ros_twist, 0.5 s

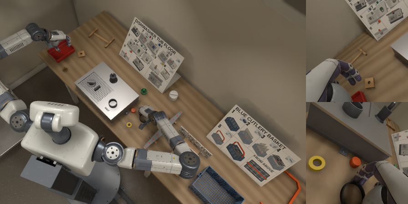R 407 -259 17, 0 0 -100, 57 82 0, 58, tips 15 10 124, 24 83 125, 6 83 125, -10 40 66, -21 39 60. L 577 329 218, 0 0 -100, -88 47 0, 46, tips 15 -16 124, 24 -78 125, 6 -77 125, -10 -40 66, -21 -39 59. Base. Camera -139 -394 1478, 41 7 -91, 34 -94 8

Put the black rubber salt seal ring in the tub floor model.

right_twist: {linear: {x: 0.000, y: 0.000, z: 0.050}, angular: {x: 0.00, y: 0.00, z: 0.00}}
right_gripper: {position: 0.055}
right_thumb: {thumb_x: 0.000, thumb_y: 0.005, thumb_z: 0.000}
right_index: {index_x: 0.000, index_y: -0.003, index_z: 0.000}
right_middle: {middle_x: 0.000, middle_y: -0.003, middle_z: 0.000}
right_ring: {ring_x: 0.002, ring_y: 0.000, ring_z: -0.002}
right_little: {little_x: 0.001, little_y: 0.001, little_z: -0.004}
left_twist: {linear: {x: 0.000, y: 0.000, z: 0.000}, angular: {x: 0.00, y: 0.00, z: 0.00}}
left_gripper: {position: 0.046}
left_thumb: {thumb_x: 0.000, thumb_y: 0.000, thumb_z: 0.000}
left_index: {index_x: 0.000, index_y: 0.000, index_z: 0.000}
left_middle: {middle_x: 0.000, middle_y: 0.000, middle_z: 0.000}
left_ring: {ring_x: 0.000, ring_y: 0.000, ring_z: 0.000}
left_little: {little_x: 0.000, little_y: 0.000, little_z: 0.000}
cmd_vel: {linear: {x: 0.000, y: 0.000}, angular: {z: 0.000}}
